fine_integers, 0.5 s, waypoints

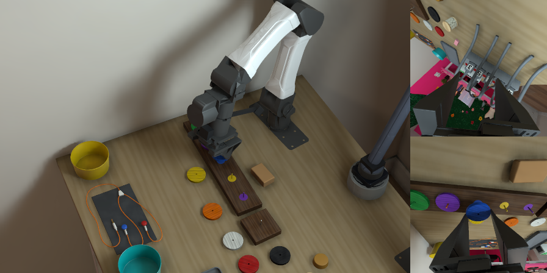R 279 -264 60, 24 4 -97, -18 98 0, 48. L 302 336 143, 58 -41 -71, 14 90 -41, 75. Camera 939 675 1433, -36 -55 -75, -84 55 0
27850,-26431,5982,-2680,28792,307,4815,30166,33608,14328,-58,24363,-5877,7500

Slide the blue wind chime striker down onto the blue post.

27878,-26467,5697,-2680,28792,307,3815,30166,33608,14330,-58,24363,-5877,7500
